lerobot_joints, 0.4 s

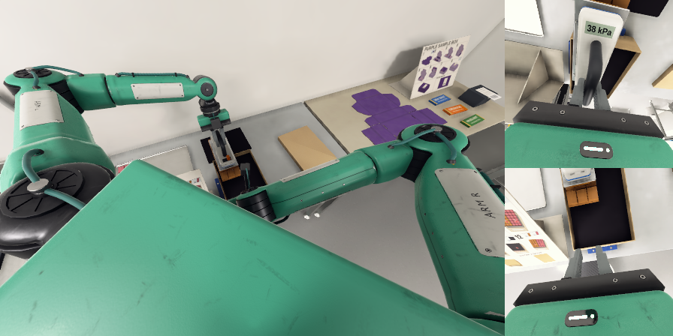R joints 81 -5 -110 126 -138 79 -89, 293 152 207, 32 36 -88, 75 -66 0, 26. L joints 78 70 -93 110 103 -78 85, 462 344 218, -24 -28 -93, 75 -66 1, 18. Torso joints 819. Base. Camera 119 33 745, 47 23 -85, 44 -90 0
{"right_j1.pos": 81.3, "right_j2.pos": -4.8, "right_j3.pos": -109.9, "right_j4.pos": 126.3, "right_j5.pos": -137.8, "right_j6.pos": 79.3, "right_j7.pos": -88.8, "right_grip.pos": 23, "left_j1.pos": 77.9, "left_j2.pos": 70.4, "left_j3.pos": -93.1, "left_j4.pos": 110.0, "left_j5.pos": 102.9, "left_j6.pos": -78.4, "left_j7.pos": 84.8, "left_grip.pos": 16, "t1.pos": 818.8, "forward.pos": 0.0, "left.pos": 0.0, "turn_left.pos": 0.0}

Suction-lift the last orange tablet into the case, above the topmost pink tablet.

{"right_j1.pos": 81.3, "right_j2.pos": -4.7, "right_j3.pos": -109.9, "right_j4.pos": 126.3, "right_j5.pos": -137.8, "right_j6.pos": 79.3, "right_j7.pos": -88.8, "right_grip.pos": 23, "left_j1.pos": 78.9, "left_j2.pos": 69.7, "left_j3.pos": -95.8, "left_j4.pos": 119.8, "left_j5.pos": 100.4, "left_j6.pos": -74.6, "left_j7.pos": 95.0, "left_grip.pos": 0, "t1.pos": 818.6, "forward.pos": 0.1, "left.pos": 0.0, "turn_left.pos": 0.0}
